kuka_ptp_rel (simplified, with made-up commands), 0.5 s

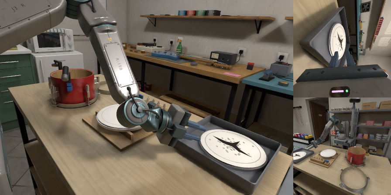R joints -14 59 -42 121 -2 -56 128, 634 -236 82, 84 -39 -38, 35 -14 93, 24. Torso joints 572. Base. Camera 198 -491 381, 60 70 -37, 77 -63 6

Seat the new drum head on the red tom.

PTP_REL {A1 0.27, A2 -12.43, A3 2.01, A4 3.80, A5 -10.46, A6 14.75, A7 4.24}
GRIP(28.5)
